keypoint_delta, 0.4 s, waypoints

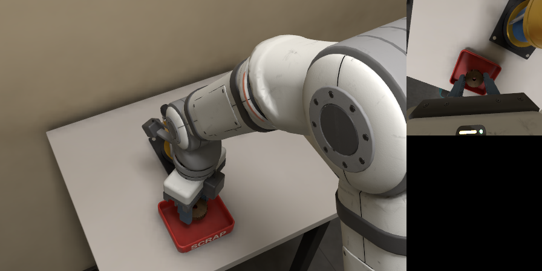R 6 713 433, 0 100 0, 55 0 84, 42. Camera 763, 2 77 64, 100 -3 0

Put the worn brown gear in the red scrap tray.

R499524500506501508495500492
